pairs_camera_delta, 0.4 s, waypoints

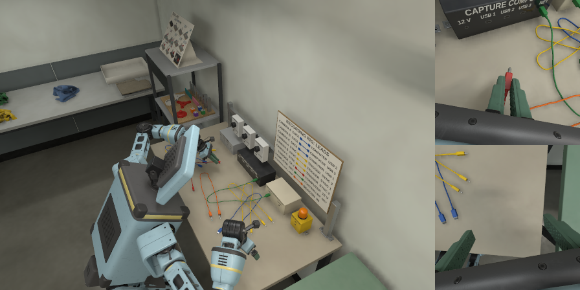R 122 431 1236, 30 58 76, 66 45 -60, 110. L -6 98 1806, 66 65 38, -16 62 -77, 10. Base. Camera 1310, -4 -78 -63

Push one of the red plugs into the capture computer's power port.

R: position x=+0 y=+0 z=+0 | L: position x=+65 y=-31 z=+35 rotation rx=-1.0 ry=-19.5 rz=-15.9 grip=-10
